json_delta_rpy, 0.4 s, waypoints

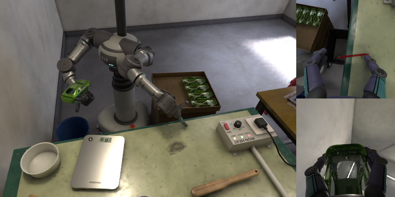R 424 15 813, 70 18 69, -25 97 0, 64, tips 0 -38 96, 8 37 97, -8 38 97. L 212 499 775, -49 30 -82, 65 75 -12, 69, tips 0 41 96, 8 -40 97, -8 -40 97. Camera 819 663 1491, -62 -35 -70, -52 85 3

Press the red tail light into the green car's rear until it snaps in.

{"right": {"position": {"x": 0.2, "y": 0.2, "z": 0.4}, "rotation": {"roll": -0.1, "pitch": 0.2, "yaw": 0.0}, "grip": 0.59, "thumb": {"thumb_x": 0.0, "thumb_y": 37.9, "thumb_z": -8.1}, "index": {"index_x": 0.0, "index_y": -27.2, "index_z": -3.8}, "middle": {"middle_x": 0.0, "middle_y": -33.1, "middle_z": -3.1}}, "left": {"position": {"x": 0.0, "y": 0.0, "z": -0.3}, "thumb": {"thumb_x": 0.0, "thumb_y": -0.3, "thumb_z": 0.1}, "index": {"index_x": 0.0, "index_y": -0.3, "index_z": -0.1}, "middle": {"middle_x": 0.0, "middle_y": -0.3, "middle_z": -0.1}}}
